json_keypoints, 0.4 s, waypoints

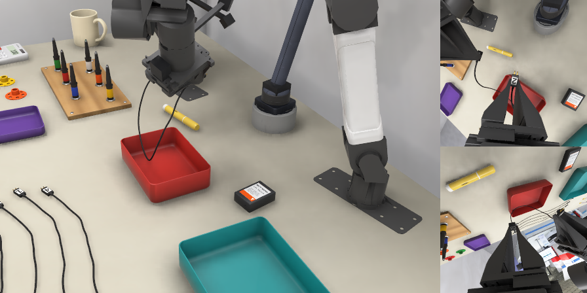R 196 -102 171, 53 26 -80, 0 95 31, 11. L 220 1 176, -30 -37 -88, -17 93 -33, 11. Camera 728 663 557, -55 -64 -54, -77 64 3
{"right": {"points": [131.6, -133.5, 267.0, 195.6, -116.8, 165.8, 195.8, -87.5, 175.4]}, "left": {"points": [255.5, 45.2, 281.3, 217.1, 15.3, 170.5, 222.6, -13.9, 180.9]}}

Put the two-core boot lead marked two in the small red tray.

{"right": {"points": [145.0, -160.3, 191.6, 190.1, -130.8, 83.5, 192.1, -106.1, 94.5]}, "left": {"points": [309.1, 17.6, 184.0, 251.3, -8.8, 81.3, 261.2, -33.8, 85.7]}}
